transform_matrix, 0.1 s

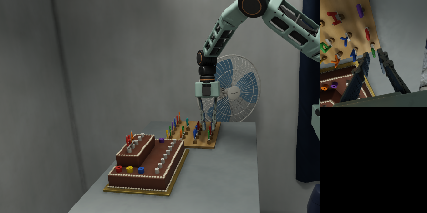R 487 -124 95, -1 17 -99, -100 -1 0, 24. Base. Camera 302 1108 539, 29 -92 -27, -96 -28 -8
matrix: 0.009 -1.000 -0.006 0.487 -0.985 -0.010 0.172 -0.124 -0.172 0.004 -0.985 0.095; gripper: 0.024
base: 0.000 0.000 0.000

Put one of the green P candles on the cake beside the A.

matrix: 0.008 -1.000 -0.005 0.488 -0.985 -0.009 0.171 -0.125 -0.171 0.004 -0.985 0.073
